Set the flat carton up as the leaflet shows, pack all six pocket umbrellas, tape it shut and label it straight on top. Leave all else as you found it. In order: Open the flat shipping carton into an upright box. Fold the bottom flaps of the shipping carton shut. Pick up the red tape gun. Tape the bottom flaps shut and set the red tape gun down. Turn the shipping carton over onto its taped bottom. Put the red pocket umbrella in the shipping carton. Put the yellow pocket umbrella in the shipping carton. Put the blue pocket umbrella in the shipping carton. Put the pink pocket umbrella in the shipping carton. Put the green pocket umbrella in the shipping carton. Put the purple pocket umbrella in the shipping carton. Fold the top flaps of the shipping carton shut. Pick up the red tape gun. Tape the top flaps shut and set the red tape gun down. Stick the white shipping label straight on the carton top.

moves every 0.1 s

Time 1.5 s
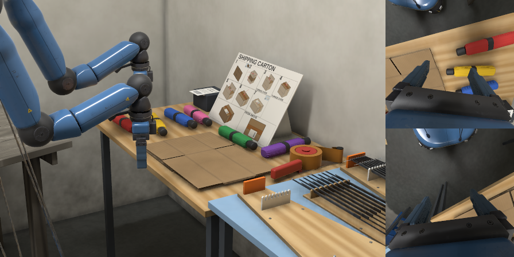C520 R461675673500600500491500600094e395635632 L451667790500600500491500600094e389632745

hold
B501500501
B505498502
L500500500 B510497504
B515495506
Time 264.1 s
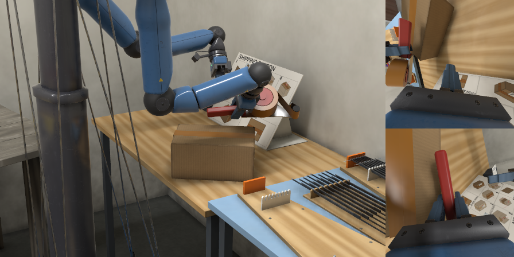C520 R534659739471574561490435575026e475630685 L526657787509582443488557581000e449610785

R519497497498499495500
R534496496496499491500
R547496493493499487500
R555497490491497487500
R557499487489495488500
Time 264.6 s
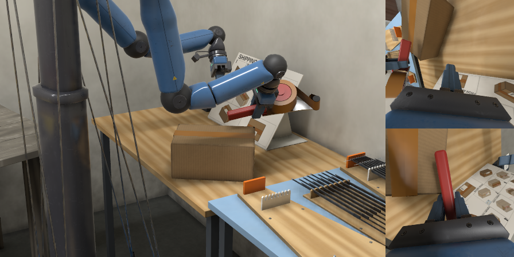C520 R555658736482584551479446581026e490629688 L526657787509582443488557581000e449610785

R554505481486492488500
R548513476483490490500
R538522471480487495500
R527529467477484499500
R516534465476483503500
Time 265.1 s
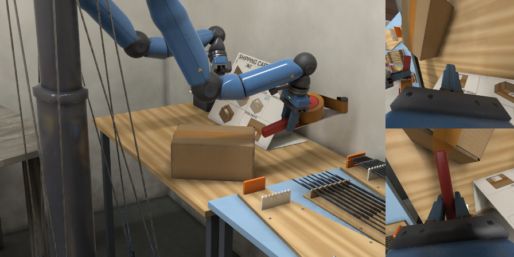C520 R578667724484597521458475587026e512622694 L526657787509582443488557581000e449610785

R508537465477483506500
R503537470481486505500
R500536478486489503500
R499534486492493501500
R499530494497497500500
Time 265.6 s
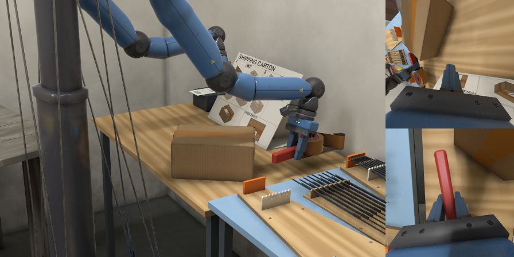C520 R582689708475594479436500577026e521616698 L526657787509582443488557581000e449610785

R499523499
R500517500
R499512500
R500507500
R500503501
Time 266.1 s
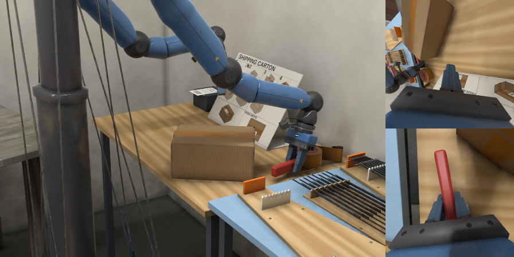C520 R581699707475594477436501577026e525613699 L526657787509582443488557581000e449610785

hold
R499500500
hold
hold
R500500500500500501524
hold
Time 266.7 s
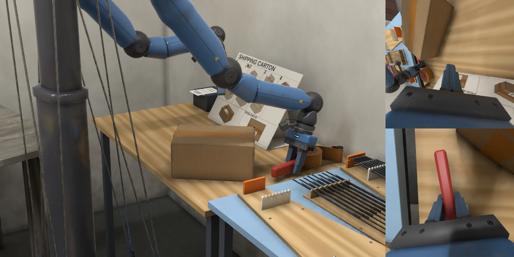C520 R581699708475594479436500577026e525613699 L526657787509582443488557581000e449610785

hold
hold
hold
hold
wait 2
R500498500
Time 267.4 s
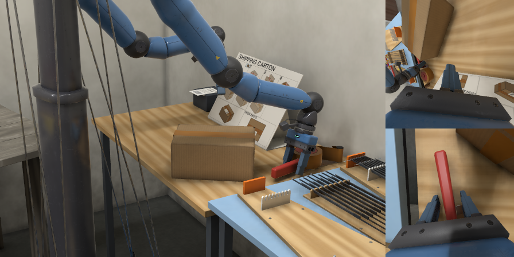C520 R581699708474594478436500577050e526613700 L526657787509582443488557581000e449610785

R499494500
R499486500
R500475500 L499500501
R501468500500500499500 L494502506499496498530
R501467500500500498500 L487505514497491496500
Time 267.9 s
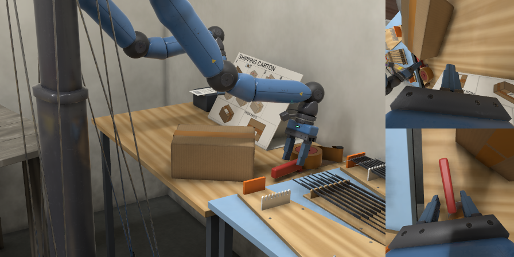C520 R582689708475595479436501577050e521616698 L525657788511581443487558580000e447611785

R501471501500499497500 L479508524495486493500
R502477502500499496500 L471511534494480490500
R503481503500500495500 L464513540493476489500
R504482504500500494500 L462513542492475488500
R504482503500499494500 L462512542492475487500
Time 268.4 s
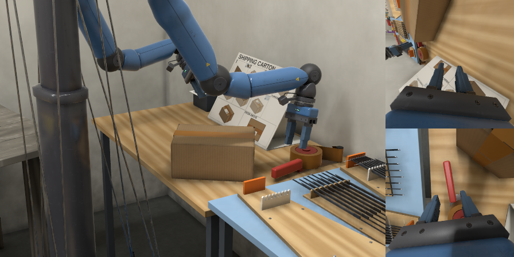C520 R583676709484596479436506576050e516619698 L508664807547569445470571564030e422623784

R504483503500499494500 L462512543493474488500
R505483503501500494500 L461512543494474488500
R505482503501500494500 L460511543494474488500
R504483502500499494500 L460511543494474489500
R503484503500499495500 L461511542494475489500
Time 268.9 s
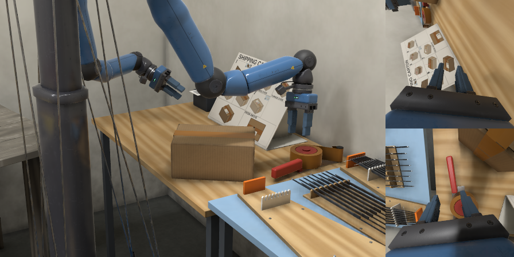C520 R586667710495598480436512576050e513621697 L488669829581550468463584539030e404629776

R503486503501499495500 L467508535495479491500
R503490502501500495500 L477506524497485494500
R502495501500500497500 L487504513498491497500
hold
L500500501
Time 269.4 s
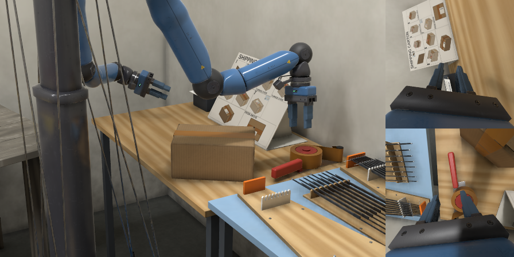C520 R587662712503598480436517575050e511621697 L474673842592537491465591522030e400629773

hold
hold
hold
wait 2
R501500500
hold
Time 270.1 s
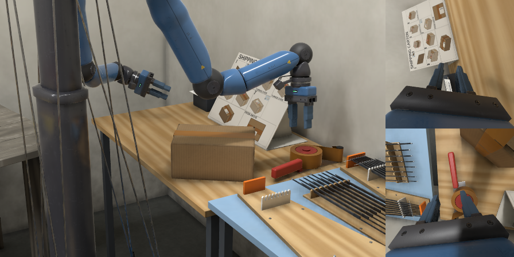C520 R587662712503598480436517575050e512621697 L474673843592537491465591522030e400629774

hold
hold
B500501496
B500505484
B501511467
B502517452
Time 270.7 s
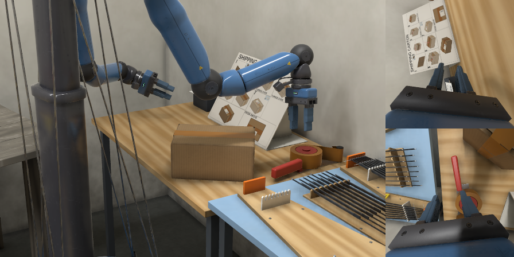C520 R586662705502598480440517578050e509621695 L480673841592538486466591524030e402629776

B503520442
B503521437
B503521437
B502519441
B502515451
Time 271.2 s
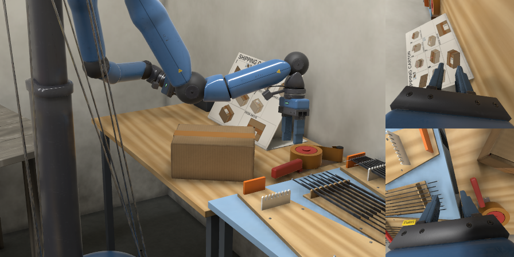C520 R574662676497598480460517590050e497621684 L503673834586537465473591531030e412629788

B501511465
R500500499 B501506482
hold
hold
hold
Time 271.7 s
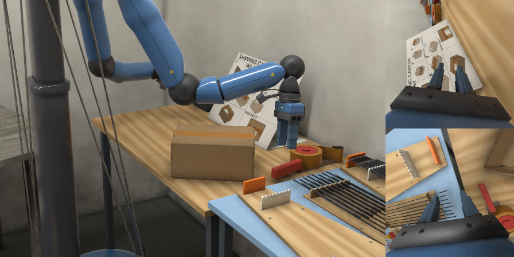C520 R569662668496598481466517593050e494621681 L509673830583538459475591533030e416629791

hold
hold
hold
L496501506499498499500
L492502514498494498500
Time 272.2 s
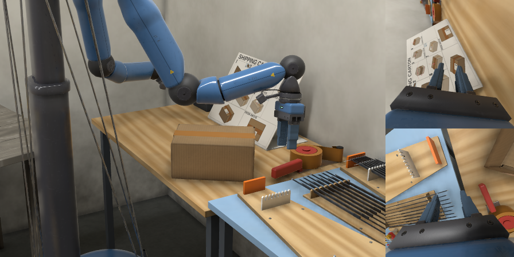C520 R569662668496598481466517593050e494621681 L509673830584537460475591533030e416629791

L485504524497490497500
L479506534495486496500
L476507542494483495500
L474507546494481495500
L473508548494480495500
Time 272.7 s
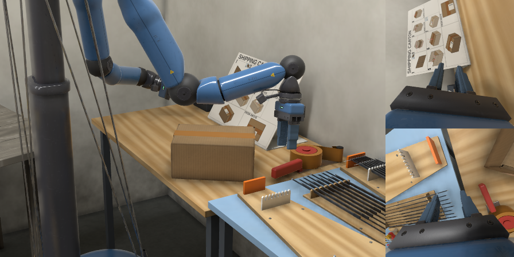C520 R569662668496598481466517593050e494621681 L498676848594528479476595518030e413629793

L474508548494480495500
L479508546494481495500
L484508542495483496500
L490506531496487497500
L495504520497492498500
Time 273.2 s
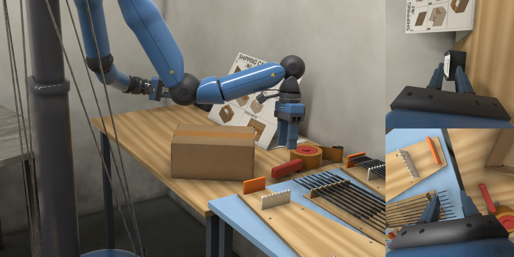C520 R569662668496598481466517593050e494621681 L486680874598518512482598499030e413628801

L498502509
L499500502500499500500
hold
hold
hold
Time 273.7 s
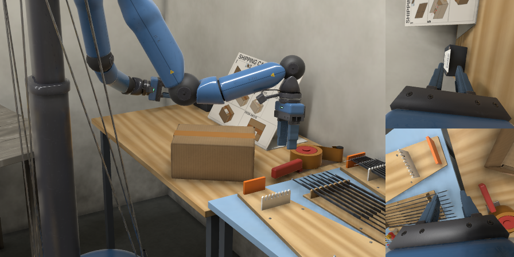C520 R569662668496598481466517593050e494621681 L486681876597517515483599498030e413627803

hold
L501500500
hold
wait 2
L504501501
L510502502
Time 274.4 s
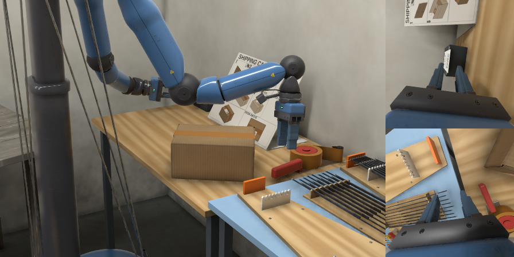C520 R569662668496598481466517593050e494621681 L486681876597517515483599498030e413627803

L516502505
L521503507
L522503506
L520503505
L516501503500501500500
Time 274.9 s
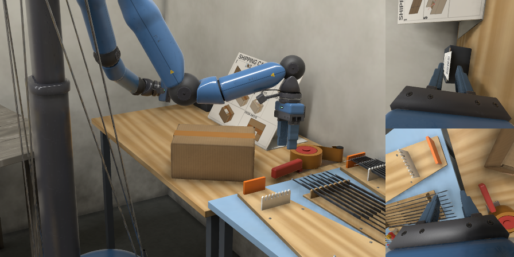C520 R569662668496598481466517593050e494621681 L497683879597517514483599498030e419624811

L512500502500501500470
L508500501
L505500501
L503500501
hold
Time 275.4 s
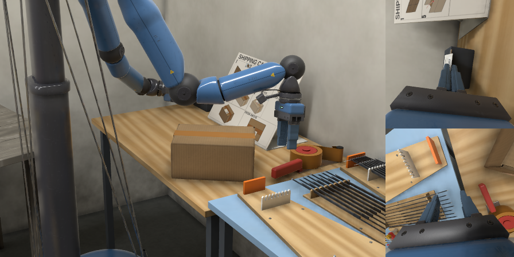C520 R569662668496598481466517593050e494621681 L502683880598517514483599498006e422622815

hold
hold
L500503499501500502500
hold
hold
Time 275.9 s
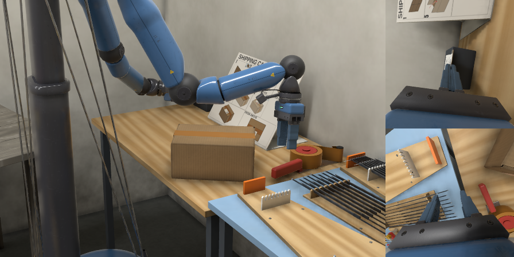C520 R569662668496598481466517593050e494621681 L502682880598515514485599496000e422622815

L496503499
L491502498
L482500497
L474498496
L467493495
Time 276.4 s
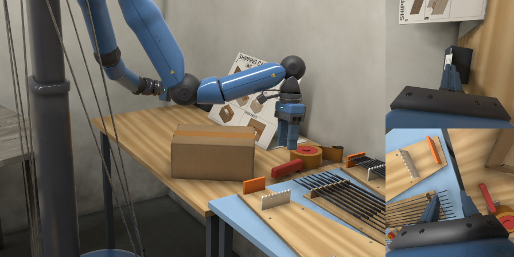C520 R570662668496598481466517593050e494621681 L495682879598517514483599497000e417625810

R499499500500500500460 L464488494
R499499501500499500460 L464485492
R498499504501497499460 L466484488500501500500
R493498511502493498500 L477485476500504501500
R488496518502489497464 L491485464499506501500
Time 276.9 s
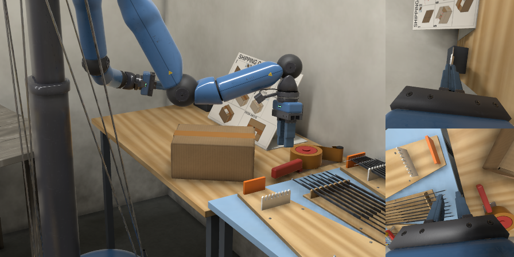C520 R568662671498598482461516591022e491622682 L477674872598519511482598498000e409629794

R485494523503486496500 L506487453498508502500
R483494526504485496500 L517489446498509503500
R484495525504485496500 L524490443498510503500
R486495523503486497500 L527491443499510503500
R486495522503487497500 L527492444499509502500
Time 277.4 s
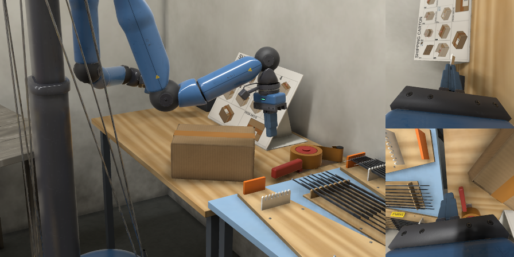C520 R559658684510599489439515578000e479627684 L487668843597525494475597498000e405630774

R486495522503487497500 L526492444498509502500
R485495521503487497500 L524492443498508503500
R486495521504488496500 L522491443499508503500
R486495521504488496500 L519490441499507502500
R486494521503487497500 L517491441499506502500
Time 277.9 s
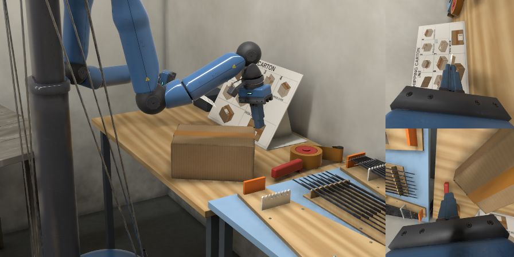C520 R551656696519598499423515561000e468629684 L500663811593530480469595500000e394628764

R486494520503487497500 L514491441499506502500
R486495521503488497500 L513490440499506501500
R486495521503488497500 L511489439499506501500
R486494521503487496500 L510489439499507501500
R485494521503487496500 L509490439498507500500
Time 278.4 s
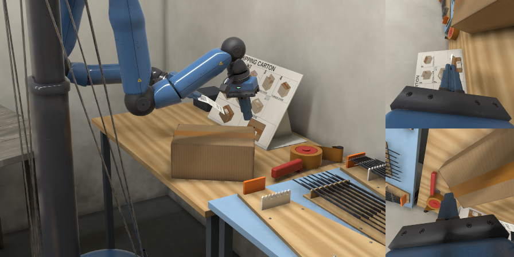C520 R544653707523597508412518544000e460630684 L506658781590533470466594502000e379626770

R485495521503488497500 L508491439498506499500
R485495522504487497500 L507491438499507498500
R485494521504487496500 L507491437498507497500
R486494520503488496500 L506492440498507497500
R487495519503489497500 L505494444498507497500
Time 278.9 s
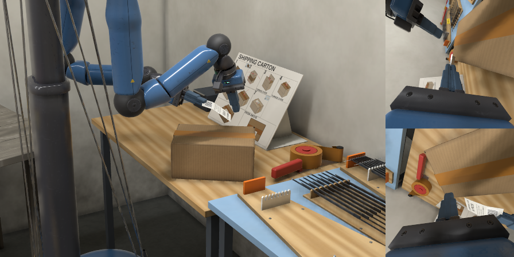C520 R535649720527594521405523520000e452630681 L510652744586528457470595503000e382627784

R490496515502491498500 L504496457498505498500
R493498509501494499500 L503497472499504499500
R497499504 L502499486
hold
hold
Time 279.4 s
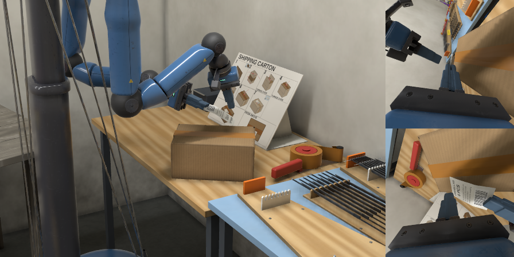C520 R532648724527593525404525511000e451630681 L511651731584526452472596503000e388628787

hold
hold
hold
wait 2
R500502502 L499503500
R500506504 L499508500500499502500
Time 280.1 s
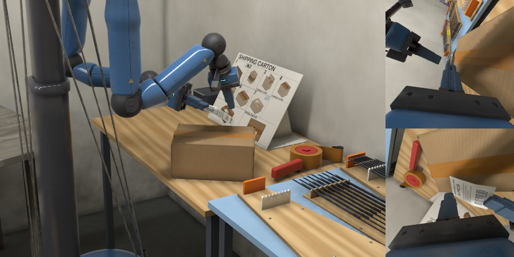C520 R532649725527593525404525512000e451630681 L511652731584526452472596503000e388628787

R499511507 L499514501501499505500
R499516509 L498518501501499506500
R498518509500499500500 L497519501501499508500
R496519507 L496518500501500510500
R494520504 L495517501501500511500
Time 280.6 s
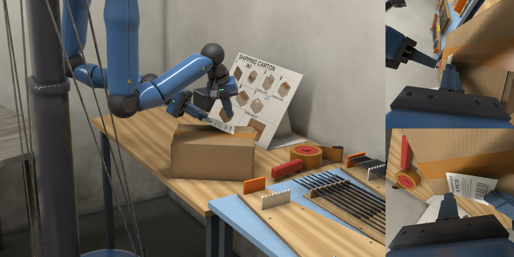C520 R530659729527593525404525511000e448630679 L510662731579540454458590504000e389628786

R493521502 L495515501502500511500
R495520500 L497511500502500509500
R497518500 L498507500501500507500
R499515500
R499511500 L499501500500500501512
